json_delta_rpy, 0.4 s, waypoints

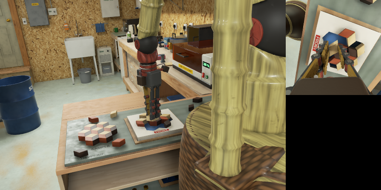R 502 -29 94, 0 0 -100, 100 6 0, 25. Base. Camera -221 449 499, 80 -49 -35, -55 -83 -7

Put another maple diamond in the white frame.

{"arm": {"position": {"x": 5.5, "y": 8.4, "z": -4.0}, "rotation": {"roll": 0.1, "pitch": 0.0, "yaw": 8.7}, "grip": 0.13}}
